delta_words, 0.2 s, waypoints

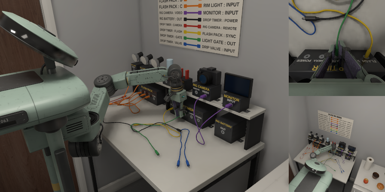R 162 575 1138, 12 99 8, -57 0 82, 9. Base. Camera 630, -2 37 93, 100 6 0

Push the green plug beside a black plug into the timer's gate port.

R right 8 up 1 away 5 tipaway 2 tipright 2 close 9 B500500500
